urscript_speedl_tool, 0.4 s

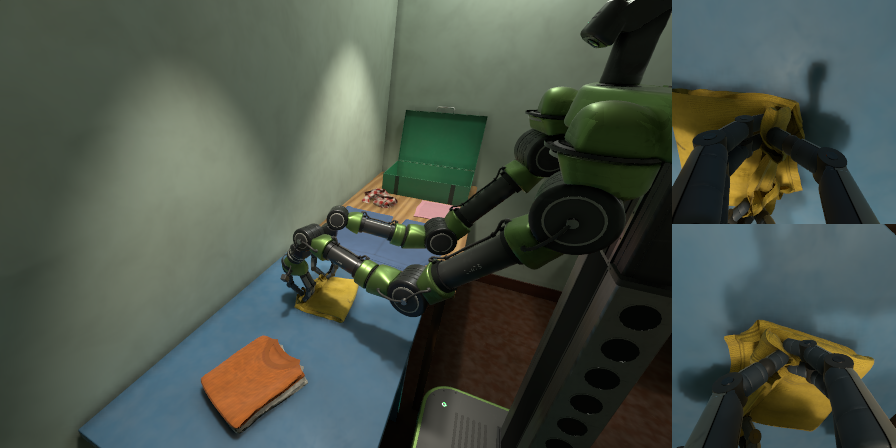R -24 694 934, 13 99 -6, 99 -12 8, 0, tips 0 -4 144, 12 7 147, -12 10 142. L -105 696 826, 13 99 -6, -91 15 39, 0, tips 0 -9 138, 12 -22 146, -12 -23 147. Base. Camera 742, 1 46 89, 100 -2 0

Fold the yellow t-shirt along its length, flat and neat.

speedl(in_tool([-0.001, -0.001, 0.001, 0.00, 0.00, 0.00]), a=5) # right
rq_move(255) # right
set_thumb([0.000, 0.000, 0.000]) # right
set_index([0.000, 0.000, 0.000]) # right
set_middle([0.000, 0.000, 0.000]) # right
speedl(in_tool([-0.002, 0.000, 0.001, 0.00, 0.00, 0.00]), a=5) # left
rq_move(255) # left
set_thumb([0.000, 0.000, 0.000]) # left
set_index([0.000, 0.000, 0.000]) # left
set_middle([0.000, 0.000, 0.000]) # left
set_base([0.000, 0.000, 0.000])
